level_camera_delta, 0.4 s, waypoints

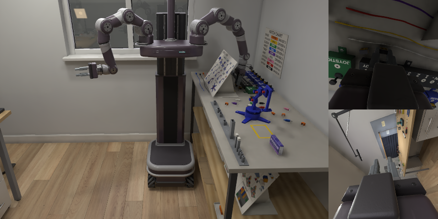R -556 474 1591, -94 0 -35, 3 100 -8, 26. L 590 692 1993, -14 99 -1, -7 0 100, 23. Base. Camera 725, 0 42 91, 100 1 0

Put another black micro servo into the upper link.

R500500500500500500500 L499451492499514499490
